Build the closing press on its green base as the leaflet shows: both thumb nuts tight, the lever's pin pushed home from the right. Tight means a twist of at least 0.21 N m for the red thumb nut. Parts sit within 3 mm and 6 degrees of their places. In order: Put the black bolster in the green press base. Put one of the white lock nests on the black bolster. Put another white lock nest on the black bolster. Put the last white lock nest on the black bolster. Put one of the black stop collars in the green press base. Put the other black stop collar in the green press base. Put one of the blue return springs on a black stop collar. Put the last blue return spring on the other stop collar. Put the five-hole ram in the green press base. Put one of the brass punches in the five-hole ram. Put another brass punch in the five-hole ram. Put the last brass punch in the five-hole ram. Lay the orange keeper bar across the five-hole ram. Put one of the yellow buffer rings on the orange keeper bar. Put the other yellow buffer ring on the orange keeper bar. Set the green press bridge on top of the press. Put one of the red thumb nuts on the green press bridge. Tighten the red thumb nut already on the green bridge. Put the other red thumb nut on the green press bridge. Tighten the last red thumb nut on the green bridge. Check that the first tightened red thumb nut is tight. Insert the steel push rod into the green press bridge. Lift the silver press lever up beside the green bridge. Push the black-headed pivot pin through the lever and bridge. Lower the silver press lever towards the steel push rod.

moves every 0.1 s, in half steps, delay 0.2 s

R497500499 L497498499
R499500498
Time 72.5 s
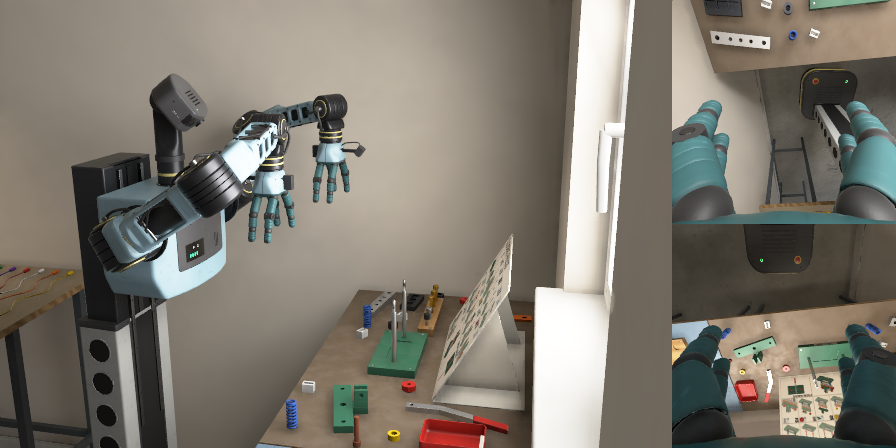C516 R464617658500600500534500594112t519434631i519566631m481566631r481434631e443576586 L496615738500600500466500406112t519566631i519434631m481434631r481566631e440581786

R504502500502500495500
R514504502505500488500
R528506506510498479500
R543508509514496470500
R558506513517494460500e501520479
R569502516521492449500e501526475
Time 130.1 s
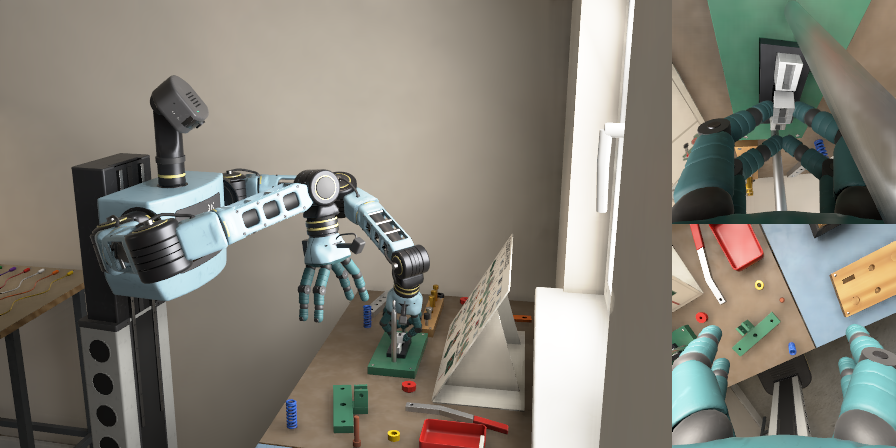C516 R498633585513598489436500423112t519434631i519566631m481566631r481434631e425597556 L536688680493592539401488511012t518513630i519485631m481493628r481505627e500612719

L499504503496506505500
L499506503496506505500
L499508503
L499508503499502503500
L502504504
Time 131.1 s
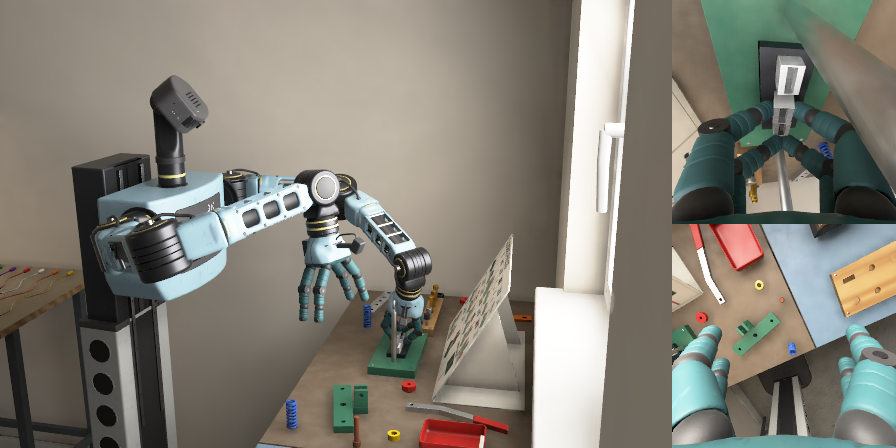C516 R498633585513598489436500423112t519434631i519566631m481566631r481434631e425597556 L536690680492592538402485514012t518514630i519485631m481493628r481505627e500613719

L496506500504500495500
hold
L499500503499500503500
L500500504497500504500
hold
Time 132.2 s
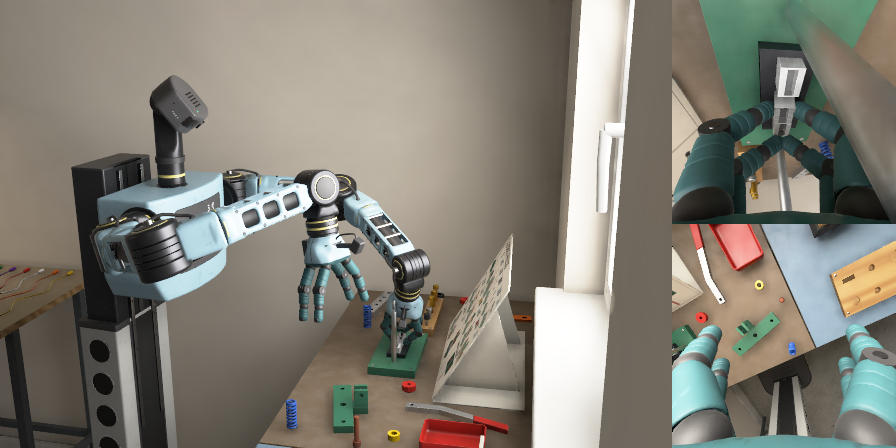C516 R498633585513598489436500423112t519434631i519566631m481566631r481434631e425597556 L536690680493591540402486514012t518514631i519485631m481493628r481505627e500614718

L499484503
hold
hold
hold
hold
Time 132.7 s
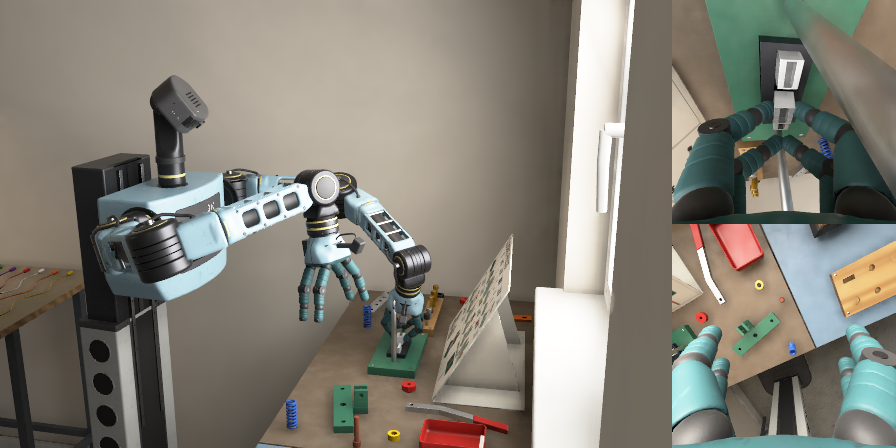C516 R498633585513598489436500423112t519434631i519566631m481566631r481434631e425597556 L537688681493592539402486514012t518514631i519485631m481493628r481505627e500612719

hold
hold
hold
L497500504
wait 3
L496498502
L496500500498500501500
L493504499496498500500
L493508499
L496508500
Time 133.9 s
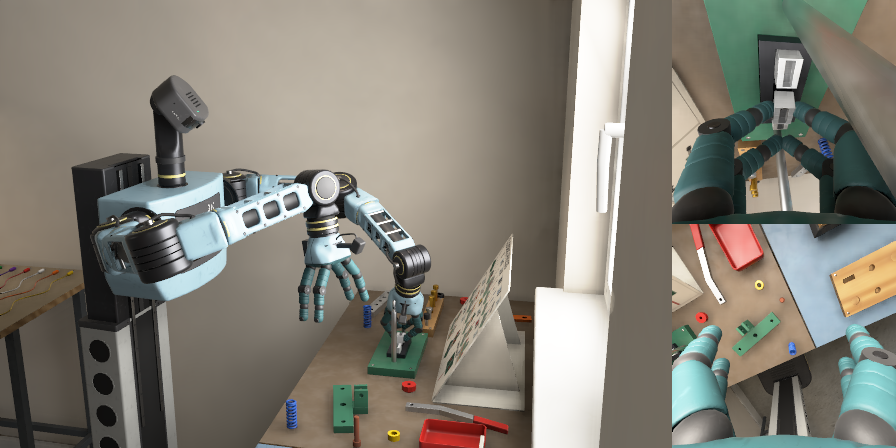C516 R498633585513598489436500423112t519434631i519566631m481566631r481434631e425597556 L536688681492592539402486514012t518514631i519485631m481493628r481505627e500612719

L498506501498500501500
L501504502
L502504504500500500500
L500504504504500498500
L499506503506500495500
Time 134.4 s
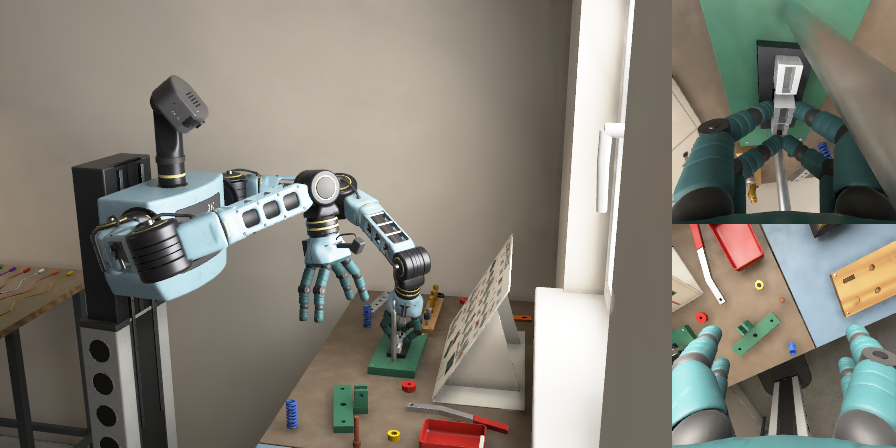C516 R498633585513598489436500423112t519434631i519566631m481566631r481434631e425597556 L536690681492592537402486514012t518514631i519485631m481493628r481505627e500613720

L496508502508502494500
hold
L496506502
L496506502502500499500
L500500504498500501500
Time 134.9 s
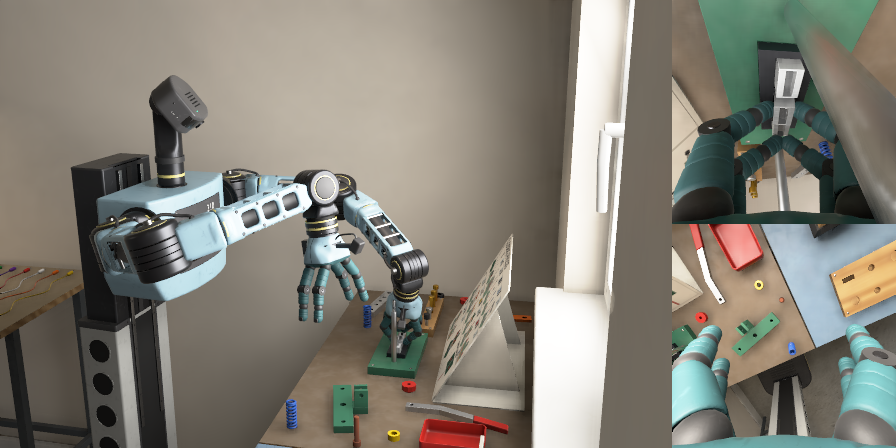C516 R498633585513598489436500423112t519434631i519566631m481566631r481434631e425597556 L536690680495591541402488514012t518514630i519485631m481493628r481505627e500613718

hold
hold
L499500503498500501500
hold
hold
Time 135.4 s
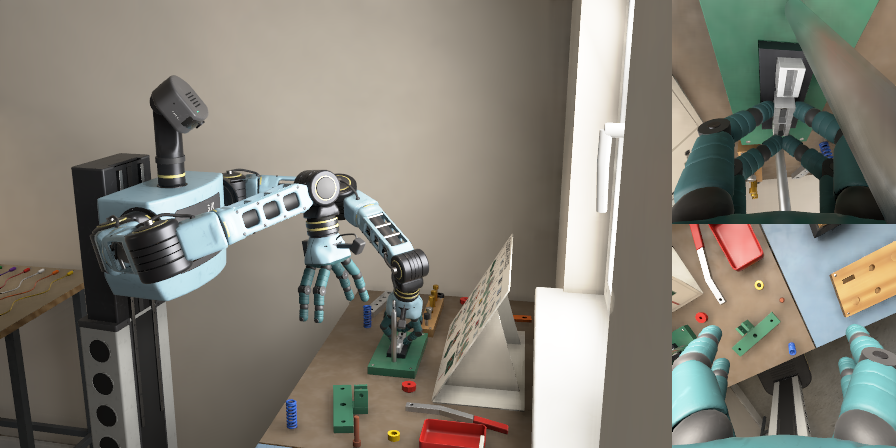C516 R498634585513598489436500423112t519434631i519566631m481566631r481434631e425597556 L536690681494591540402488514012t518514631i519485631m481493628r481505627e500613719

L499494503499500503500
L497490504
L497486504
L497486504
L499488503
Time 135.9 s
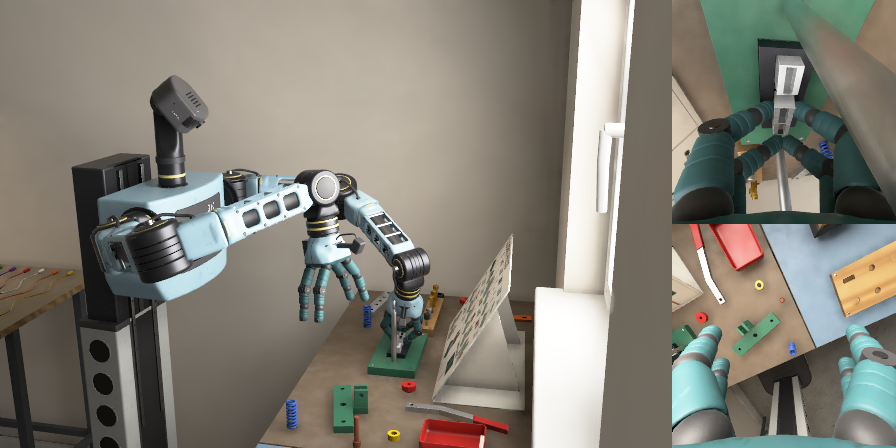C516 R498633585513598489436500423112t519434631i519566631m481566631r481434631e425597556 L536690681493592539402486514012t518514631i519485631m481493628r481505627e500613719

hold
hold
hold
L496500502t500490497i500520491
L496502500497498499500
L495506498494498501500
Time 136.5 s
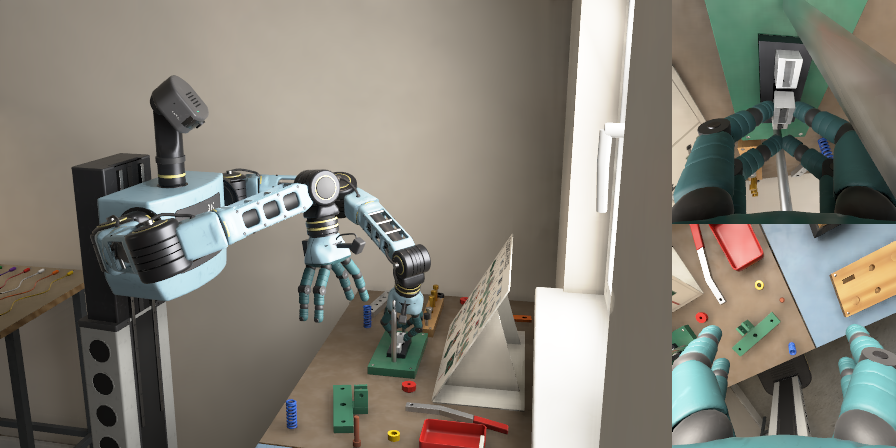C516 R498633585513598489436500423112t519434631i519566631m481566631r481434631e425597556 L536688681493592539402486514012t518514631i519485631m481493628r481505627e500612720

L495508498
L497510499i500518492m500507497r500494497
L501506502t500490496i500517492m500506497
L502504504t500491497i500517493m500506498r500495498
L502502504i500516493m500505498
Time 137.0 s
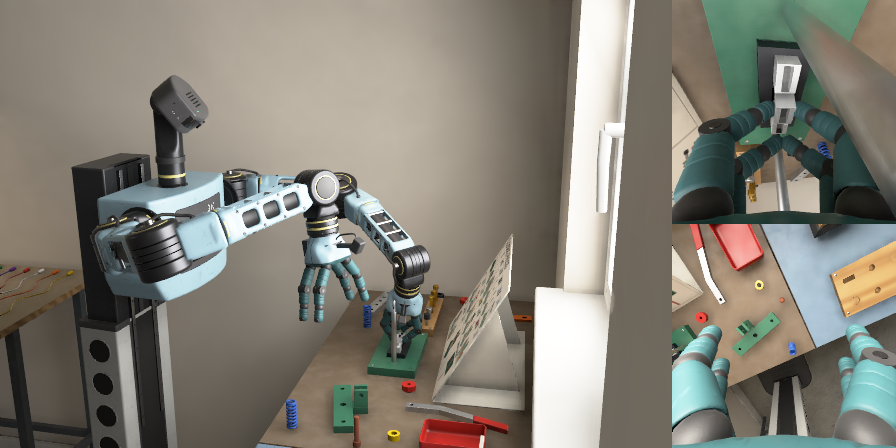C516 R498633585513598489436500423112t519434631i519566631m481566631r481434631e425597556 L536689680492593537402486513013t518514631i519485631m481493628r481505628e500613720

L500504504504500498500
L496506502506502495500r500496498
L496508500508502494500i500515494m500505498
Lt500492497m500504498
Li500514494
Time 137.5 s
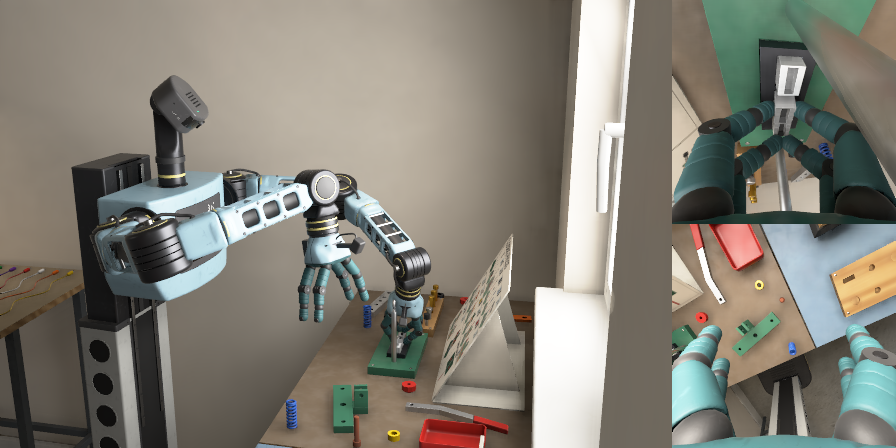C516 R498633585513598489436500423112t519434631i519566631m481566631r481434631e425597556 L536690681493592538402487514013t518515631i519485631m481492628r481505628e500613720

L496506502502500499500
hold
L498500501500500500500t500489496i500516493m500506497r500494497
L499500503497500504500m500507497
hold
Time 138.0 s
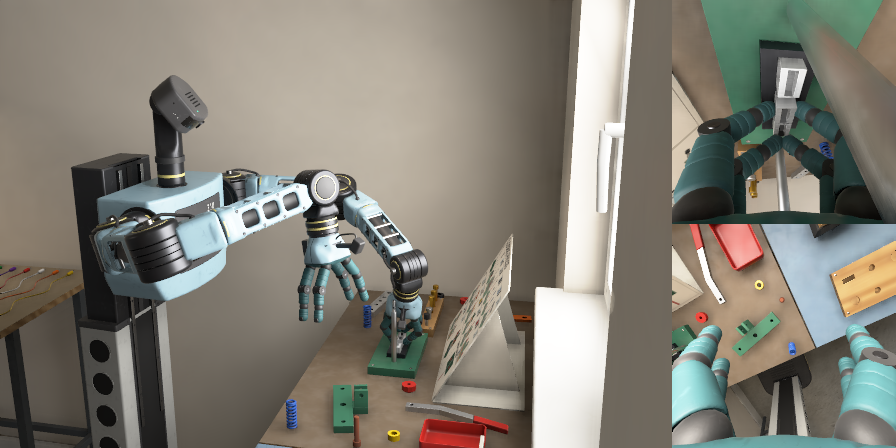C516 R498633585513598489436500423112t519434631i519566631m481566631r481434631e425597556 L536691681495591540402489513013t518515631i519486630m481492628r481505628e500613719

hold
hold
hold
L499494503498500501500
L499488503
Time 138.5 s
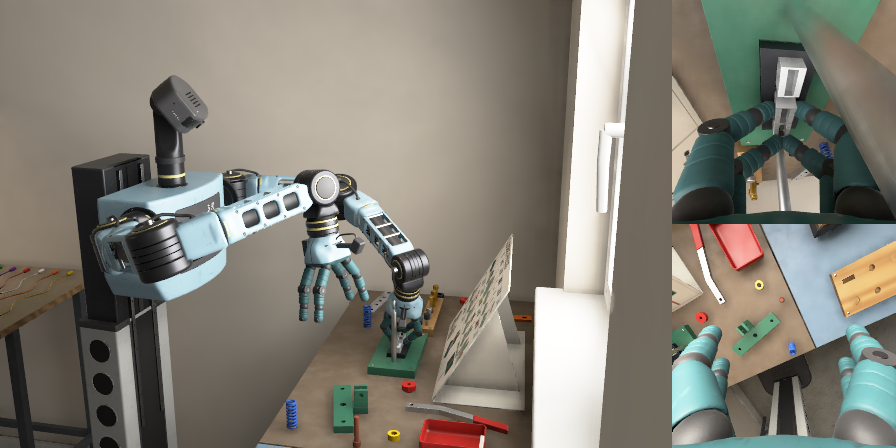C516 R498633585513598489436500423112t519434631i519566631m481566631r481434631e425597556 L536690681494592539402488513013t519515631i519486630m481493628r481505628e500613719

L499484503
L498484501
hold
hold
hold
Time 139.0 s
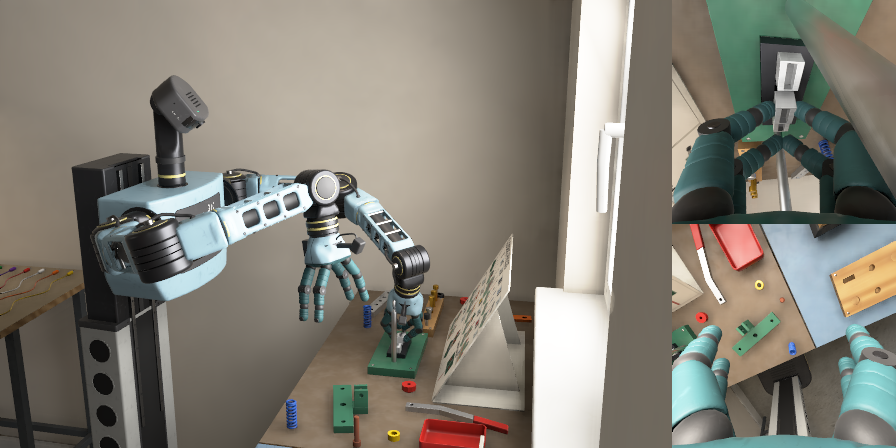C516 R498633585513598489436500423112t519434631i519566631m481566631r481434631e425597556 L536688681494592539402487514013t519515631i519486630m481493628r481505628e500613720

hold
L496500502500500504500
L496502502498498510500
L496506500497498513500
L498508501
L500508500
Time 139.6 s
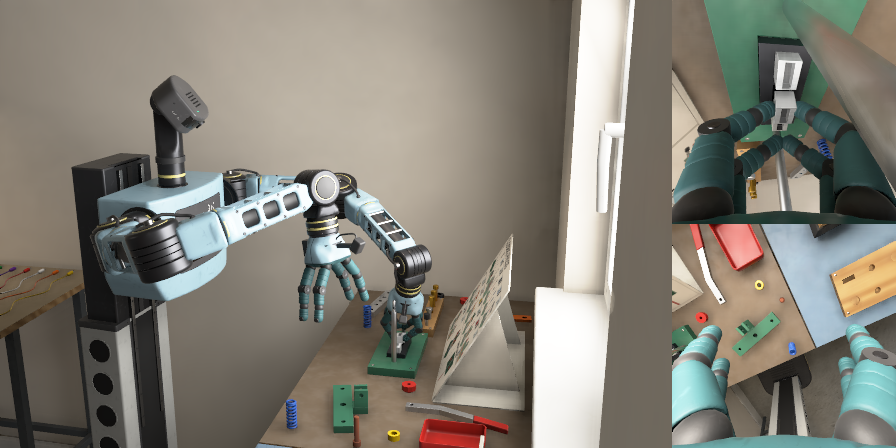C516 R498633585513598489436500423112t519434631i519566631m481566631r481434631e425597556 L536688681490592538402484513013t519515631i519486630m481493628r481505628e500613720

L501504502
L502504504502500499500
L500504504504500498500
L497506504504500495500
L494506501506502490500
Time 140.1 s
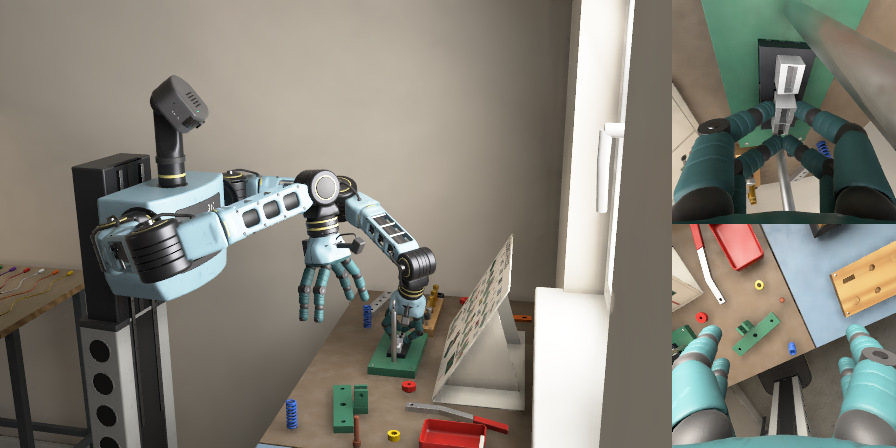C516 R498633585513598489436500423112t519434631i519566631m481566631r481434631e425597556 L537690681488592538403482513013t519515631i519486630m481493628r481505628e499614718

L494506501505502488500
hold
hold
hold
hold
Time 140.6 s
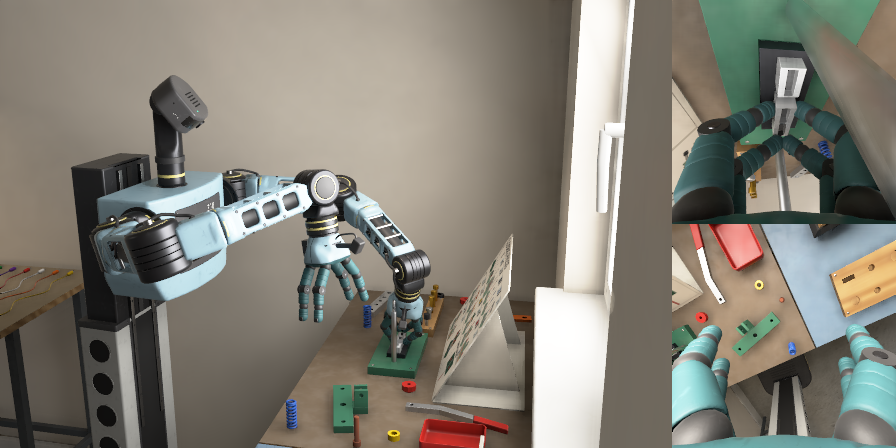C516 R498633585513598489436500423112t519434631i519566631m481566631r481434631e425597556 L536690681493591541402487513013t519515631i519486630m481493628r481505628e499614718

L496500502
L496494502
L497490504
L499486503t500488495i501516494r500493497
hold
L498492501
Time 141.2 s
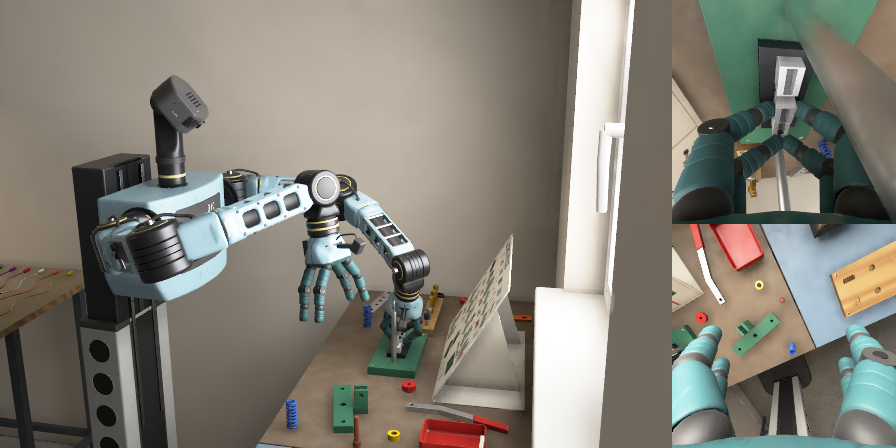C516 R498634585513598489436500423112t519434631i519566631m481566631r481434631e425597556 L536690681493591541402487513013t519515631i519486630m481493628r481505628e500613718

Li501518493m500507497
hold
Li501519492m500508496r500493496
Li501519492
L496484502i501519492
L496460502i501519492
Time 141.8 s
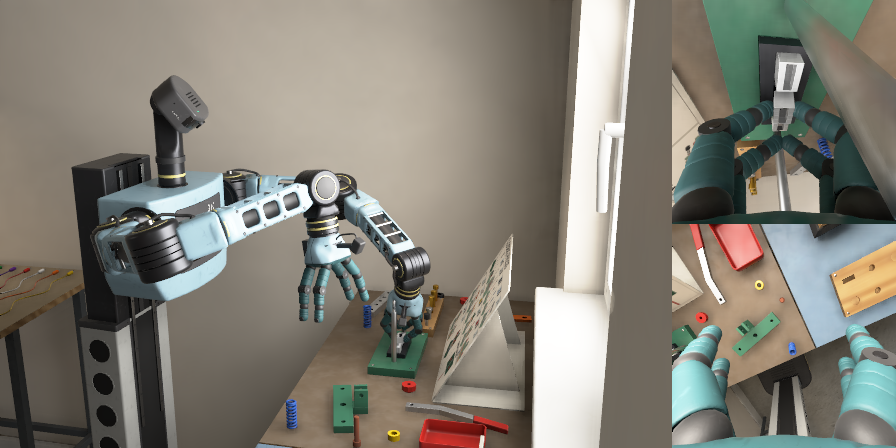C516 R498633585513598489436500423112t519434631i519566631m481566631r481434631e425597556 L536689681493591541402487513013t519514630i519485631m481493628r481505628e500613718

L493438504
L483424506503500501500i501519491r500492496
L465440511i501519491
L442476514i501519491
L422510520502498499500i501519491
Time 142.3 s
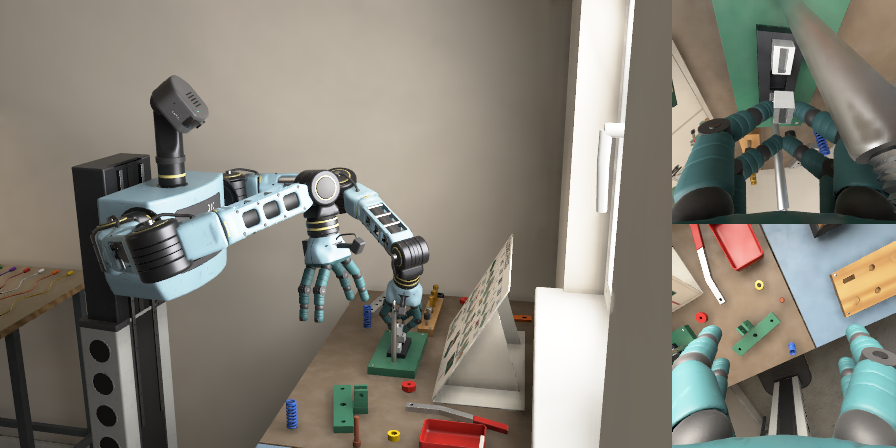C516 R498633585513598489436500423112t519434631i519566631m481566631r481434631e425597556 L535681681493591541402487513013t519514630i519485631m481493628r481505628e500609721

L413532523504498498500i501519491m500509496
L409542524i501519491
L407546525503500501500i501519491
L412548516504500500500i501519491e500514513
L417550500508500498500i501519491e502514486
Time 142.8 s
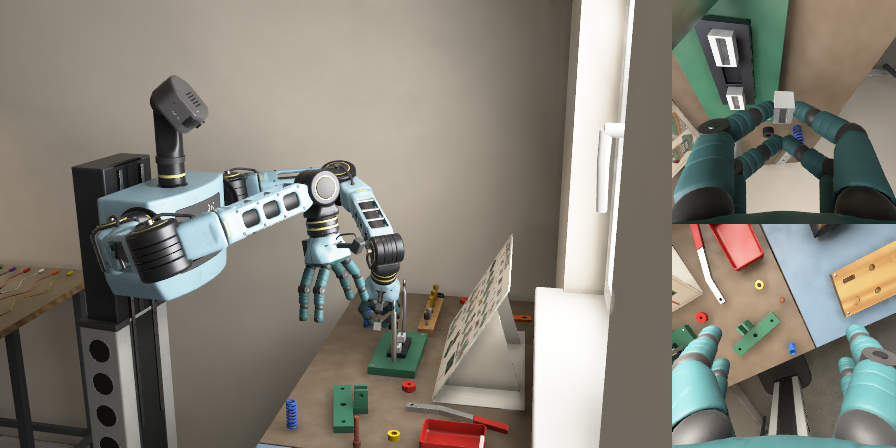C516 R498633585513598489436500423112t519434631i519566631m481566631r481434631e425597556 L522681684495590543402488513012t519514630i519485631m481493628r481505628e500607729

L432550481510500497500i501519491
L452550468510500497500i501519491
L472546467508500498500i501519491
L486538478i501519491m500508496
L494528492i501519491
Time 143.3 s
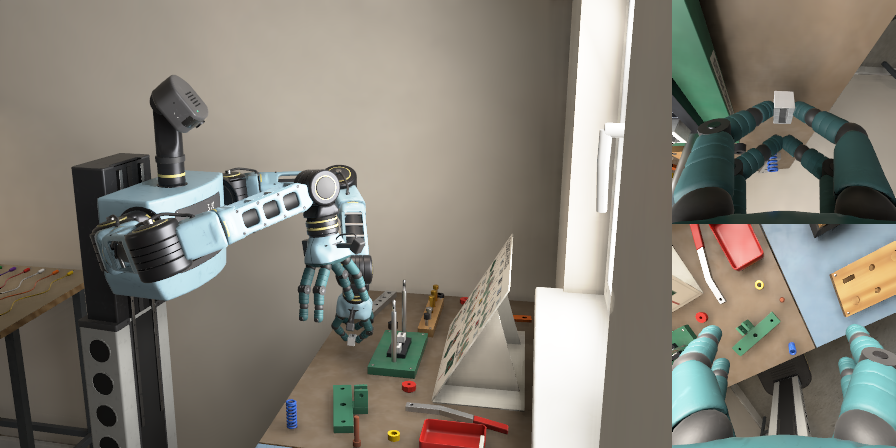C516 R498633585513598489436500423112t519434631i519566631m481566631r481434631e425597556 L507691684496588548401489512012t519514630i519485631m481493628r481505628e500610726

Li502519491
L498506501i502519491
Li502519491
Li502519491
Li502519491
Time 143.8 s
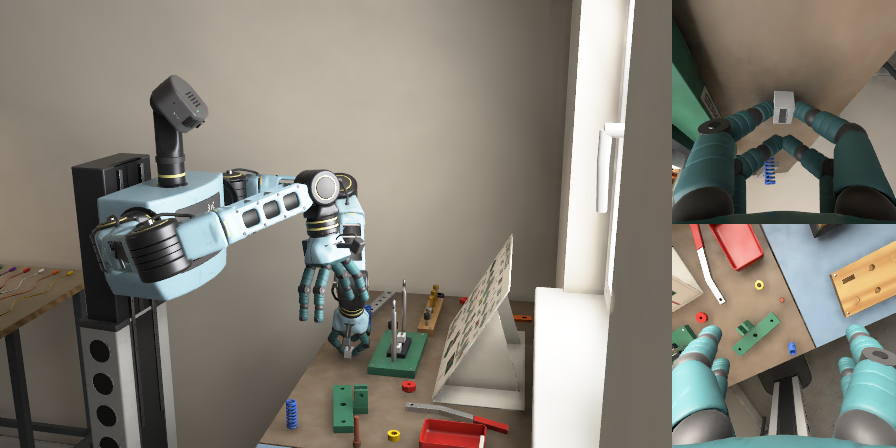C516 R498633585513598489436500423112t519434631i519566631m481566631r481434631e425597556 L505697681496587549401489512012t519514630i519485631m481493628r481505628e500613722

Lt500492497i501515494m500506497r500494497
Lt500497499i500505498m500502499r500498499
Lt500501500i500499500m500499500r500501500
Lt500503500i500497500m500497500r500503500
Lt500505500i500495500m500495500r500505500
Lt500506500i500495500m500492502r500511502
Li500497500m500491503r500511503
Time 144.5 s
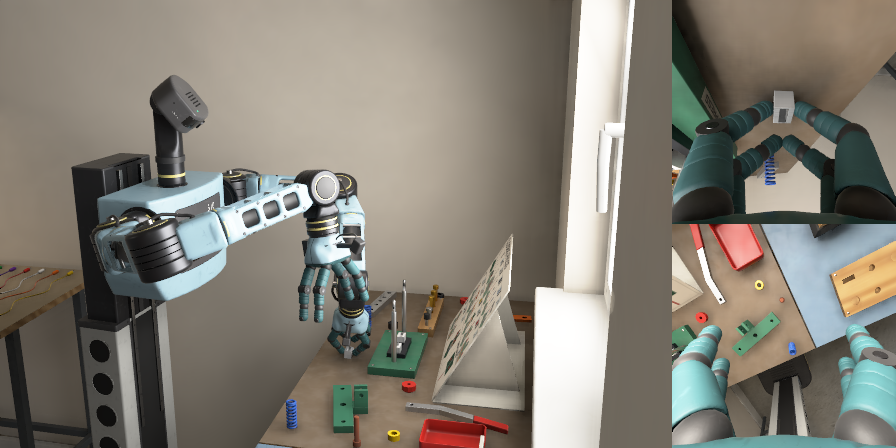C516 R498633585513598489436500423112t519434631i519566631m481566631r481434631e425597556 L505697681496587549401489512017t519516631i519482631m481491628r481507628e500614722

Lm500492503r500510503
Lr500507502
Lm500496501
hold
hold
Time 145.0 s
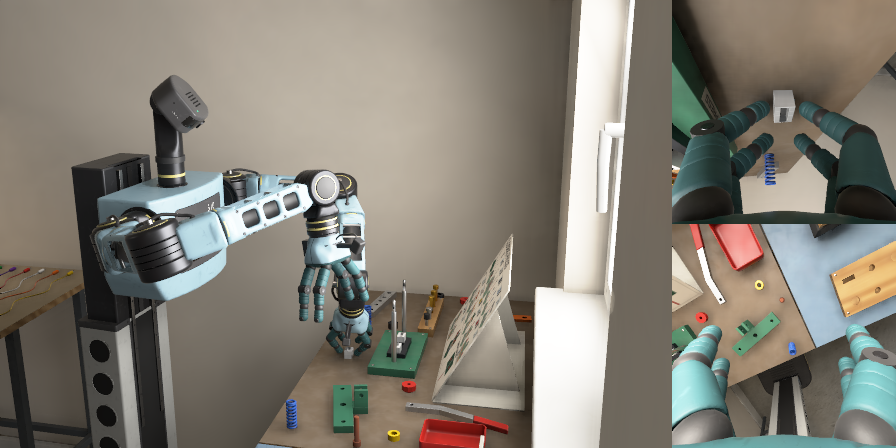C516 R498633585513598489436500423112t519434631i519566631m481566631r481434631e425597556 L505697681496587549401489512026t519522631i519479631m481480631r481520631e500614722

L498482501r500501500
L498466501m500499500r500501500
L499454503499494498500
L498454505497486499500
L498464505496478500500
L497478506494474501500
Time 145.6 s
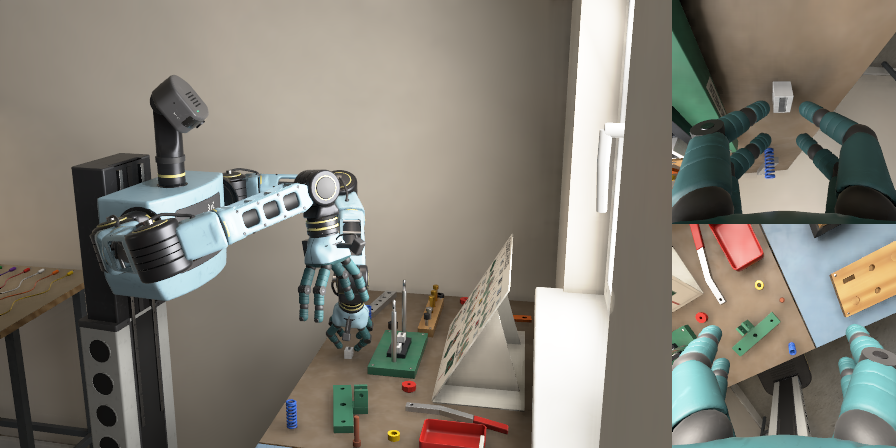C516 R498633585513598489436500423112t519434631i519566631m481566631r481434631e425597556 L505693681496587549401489511026t519522631i519479631m481479631r481521631e500611723

L498490505496480502500
L497496504
hold
hold
hold
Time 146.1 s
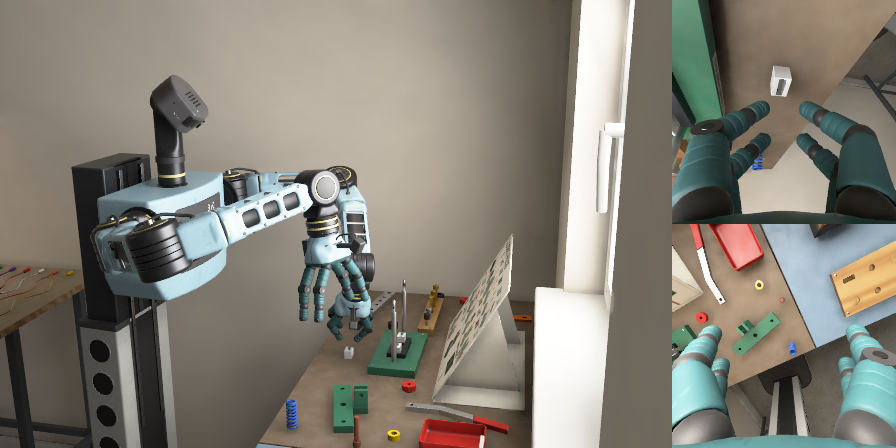C516 R498633585513598489436500423112t519434631i519566631m481566631r481434631e425597556 L505688682490588546401489498026t519522631i519479631m481479631r481521631e500610726

L498520501
L498540501500498500500
L498548501
L498544501
L498530501
